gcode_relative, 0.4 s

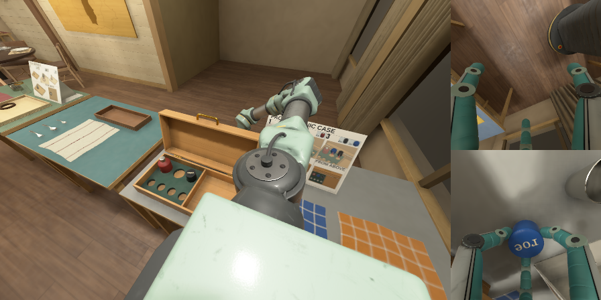R 204 -660 835, 0 0 -100, -87 -49 0, 52, tips 0 -34 146, 30 18 146, -29 17 146. L 123 597 1196, 0 0 -100, 0 -100 0, 142, tips 0 82 147, 71 -41 147, -71 -41 147. Base. Head -67 46. Camera 55 -75 1480, 27 -64 -72, -92 -39 0

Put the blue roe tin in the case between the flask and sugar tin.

T1 G91 G1 X-0.6 Y-0.4 Z17.6 A0.0 B0.0 C0.0 S37.4
T2 G91 G1 X-0.2 Y-0.3 Z0.2
